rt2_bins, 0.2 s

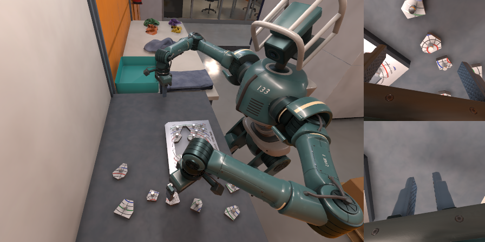R 442 -289 125, 1 1 -100, 25 -97 -1, 26. L 479 271 140, 4 -14 -99, 92 38 -1, 110. Base. Camera 598 539 693, -23 -70 -68, -96 26 6

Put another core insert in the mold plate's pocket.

0 128 128 128 128 128 128 195 130 128 128 133 128 131 0 128 128 128
